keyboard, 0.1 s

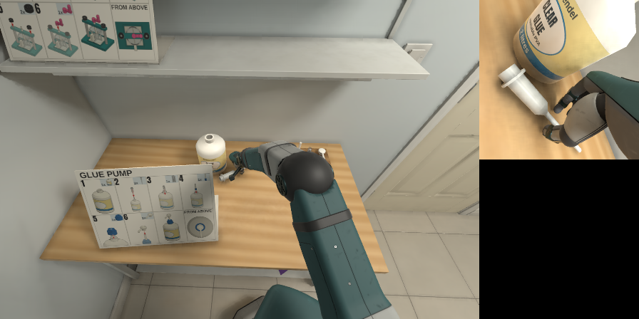R -3 760 577, 15 98 9, -51 0 86, 13, tips 15 27 124, 15 67 125, 6 43 74. Base. Head 34 50. Camera 779, 0 77 64, 100 0 0

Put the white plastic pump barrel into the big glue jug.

> f1
